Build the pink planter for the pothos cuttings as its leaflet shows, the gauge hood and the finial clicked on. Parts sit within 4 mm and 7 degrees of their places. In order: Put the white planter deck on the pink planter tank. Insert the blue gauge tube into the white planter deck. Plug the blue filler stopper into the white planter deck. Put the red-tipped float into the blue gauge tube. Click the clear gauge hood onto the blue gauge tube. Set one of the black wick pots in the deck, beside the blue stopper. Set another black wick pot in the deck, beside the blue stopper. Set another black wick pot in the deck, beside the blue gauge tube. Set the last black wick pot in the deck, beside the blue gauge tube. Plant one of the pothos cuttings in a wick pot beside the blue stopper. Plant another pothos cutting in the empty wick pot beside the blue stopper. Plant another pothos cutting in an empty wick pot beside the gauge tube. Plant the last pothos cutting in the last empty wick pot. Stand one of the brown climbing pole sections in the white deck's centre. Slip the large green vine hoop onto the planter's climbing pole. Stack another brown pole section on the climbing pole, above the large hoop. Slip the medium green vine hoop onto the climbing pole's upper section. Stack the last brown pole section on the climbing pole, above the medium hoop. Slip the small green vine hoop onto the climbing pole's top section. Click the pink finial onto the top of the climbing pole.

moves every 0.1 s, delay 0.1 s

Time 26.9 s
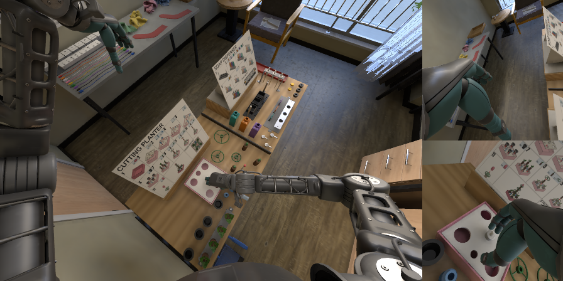C566 R507689269499600501405499532049t515514624i523579626m506579625r490540566e617615254 L432572355500600500499500400096t515512623i521394624m504394625r487393622e399575263 E490566

R526506479500513499500
R521510483500510500500
R512514491500508500500
R504515496500506500500
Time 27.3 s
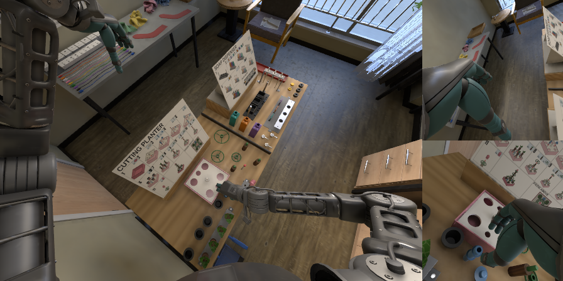C566 R519692259500600500414500551049t515514624i523579626m506579625r490540566e626614240 L432572355500600500499500400096t515512623i521394624m504394625r487393622e399575263 E490566

R500510500
R499504500
R500501500
hold
